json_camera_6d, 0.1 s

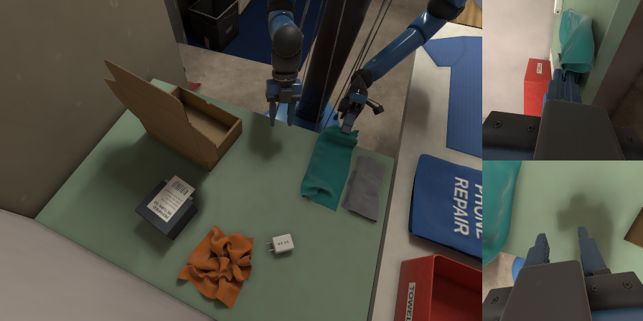R 122 -122 734, 3 79 62, -100 3 1, 42. L 345 -96 794, -40 87 -29, 8 35 93, 3. Base. Camera 702, -2 -47 -88
{"right": {"position": [0.122, -0.122, 0.734], "rotation": [0.007, 0.619, -0.786, -1.000, 0.027, 0.012], "gripper": 0.042}, "left": {"position": [0.345, -0.096, 0.794], "rotation": [-0.915, -0.347, 0.204, 0.076, 0.350, 0.934], "gripper": 0.003}, "base": [0.000, 0.000, 0.000]}

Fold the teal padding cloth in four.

{"right": {"position": [0.122, -0.122, 0.734], "rotation": [0.007, 0.619, -0.786, -1.000, 0.027, 0.012], "gripper": 0.042}, "left": {"position": [0.342, -0.098, 0.778], "rotation": [-0.915, -0.347, 0.204, 0.125, 0.238, 0.963], "gripper": 0.000}, "base": [0.000, 0.000, 0.000]}
